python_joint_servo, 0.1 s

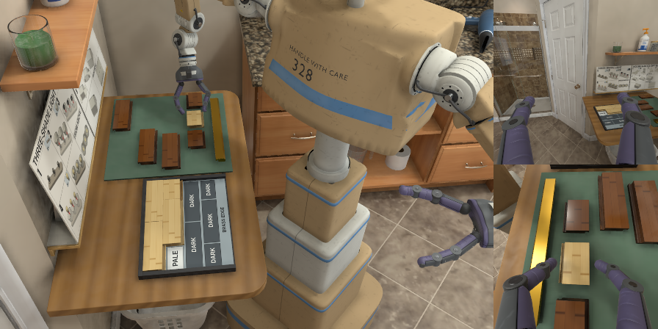R joints 22 93 -126 89 35 29 139, 61 -518 52, 32 43 -85, 74 -67 -6, 59, tips 0 -38 146, 0 38 147. L joints -3 52 53 113 -75 32 155, 370 376 467, 65 -76 -7, -76 -65 2, 126, tips 0 75 146, 0 -74 147. Torso joints 652. Base. Camera 952 498 1119, -54 -46 -71, -66 75 1
right.servo_j([0.377, 1.617, -2.193, 1.545, 0.617, 0.508, 2.420])
right.gripper.move(0.059)
right.move_thumb(0.000, -0.038, 0.146)
right.move_index(0.000, 0.038, 0.147)
left.servo_j([-0.054, 0.903, 0.921, 1.974, -1.304, 0.559, 2.706])
left.gripper.move(0.126)
left.move_thumb(0.000, 0.075, 0.146)
left.move_index(0.000, -0.074, 0.147)
torso.move(0.652)
base.move(0.000, 0.000, 0.000)

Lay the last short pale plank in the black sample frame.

right.servo_j([0.371, 1.576, -2.198, 1.519, 0.635, 0.489, 2.438])
right.gripper.move(0.060)
